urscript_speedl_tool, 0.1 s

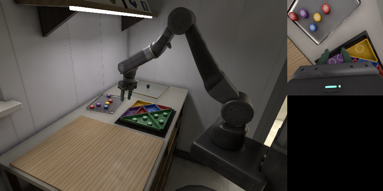R -89 457 926, -13 99 5, 77 7 64, 42. Base. Camera 548, 2 42 91, 100 -6 0

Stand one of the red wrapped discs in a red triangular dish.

speedl(in_tool([0.265, -0.073, 0.032, -0.16, -0.17, 0.93]), a=5)
rq_move(158)
set_base([0.000, 0.000, 0.00])
